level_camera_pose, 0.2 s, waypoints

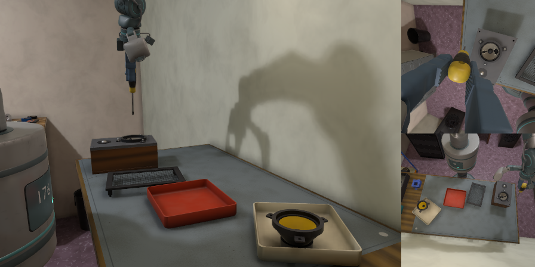R -252 17 1157, -12 94 32, 21 34 -92, 28. Base. Camera 1140, 0 19 98, 100 2 0
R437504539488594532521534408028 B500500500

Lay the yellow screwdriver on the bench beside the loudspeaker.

R435503537490591541495541409000
